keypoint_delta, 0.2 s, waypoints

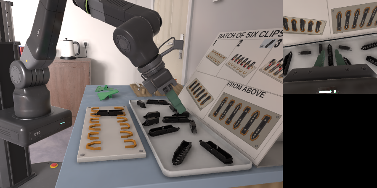R 109 164 529, 59 80 8, 13 0 -99, 31. Camera 214, 1 24 97, 100 -4 0

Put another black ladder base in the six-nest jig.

R500506500
